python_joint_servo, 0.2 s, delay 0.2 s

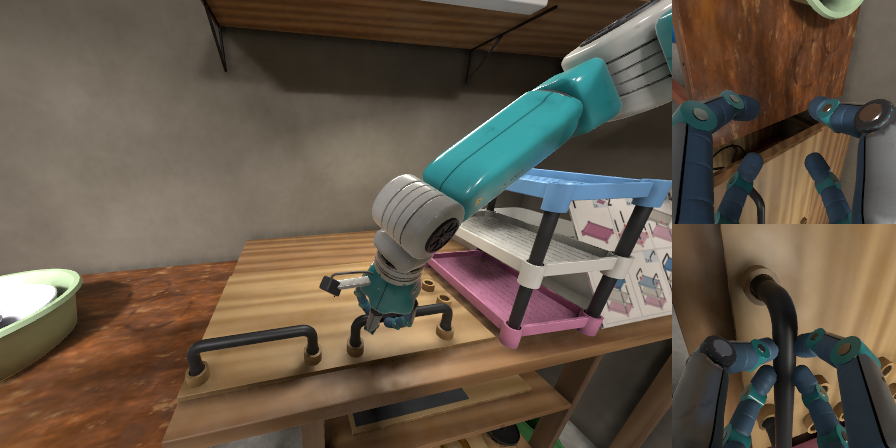R joints 80 50 -105 119 -132 66 -26, 419 -209 81, 35 -8 -93, 53 -80 27, 18, tips 0 -14 122, 17 0 123, 0 17 124, -16 0 124. L joints 61 88 -82 137 -153 53 130, 439 331 196, 69 -6 -73, 58 65 49, 50, tips 0 32 123, 31 0 123, 0 -32 124, -32 0 123. Torso joints 476. Base. Head -21 20. Camera 163 -33 351, 88 -34 -34, -36 -93 0
right.servo_j([1.390, 0.880, -1.829, 2.081, -2.297, 1.157, -0.447])
right.gripper.move(0.018)
right.move_thumb(0.000, -0.014, 0.122)
right.move_index(0.017, 0.000, 0.123)
right.move_middle(0.000, 0.017, 0.124)
right.move_ring(-0.016, 0.000, 0.124)
left.servo_j([1.058, 1.543, -1.434, 2.390, -2.663, 0.922, 2.261])
left.gripper.move(0.050)
left.move_thumb(0.000, 0.032, 0.123)
left.move_index(0.031, 0.000, 0.123)
left.move_middle(0.000, -0.032, 0.124)
left.move_ring(-0.032, 0.000, 0.123)
torso.move(0.476)
base.move(0.000, 0.000, 0.000)
head.move(-0.367, 0.343)

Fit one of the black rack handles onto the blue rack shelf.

right.servo_j([1.421, 0.901, -1.814, 2.112, -2.255, 1.172, -0.461])
right.gripper.move(0.003)
right.move_thumb(0.000, 0.004, 0.110)
right.move_index(-0.013, 0.000, 0.102)
right.move_middle(0.000, -0.014, 0.102)
right.move_ring(0.014, 0.000, 0.101)
left.move_thumb(0.000, 0.031, 0.123)
head.move(-0.365, 0.343)
